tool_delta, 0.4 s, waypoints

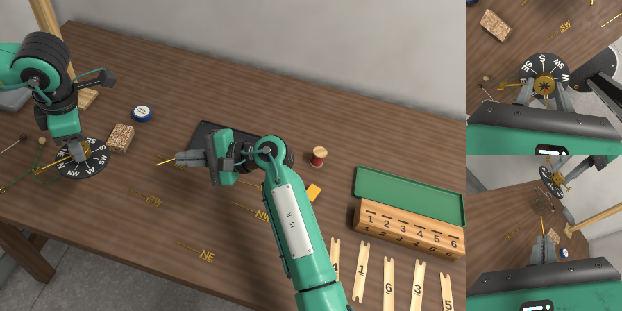R -69 631 481, -90 38 21, -21 -80 56, 3. L -273 579 460, 0 100 0, 35 0 -93, 40. Camera 782, 6 78 62, 100 -7 0

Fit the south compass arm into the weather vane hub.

R515541549481502473502 L500501498500500501460
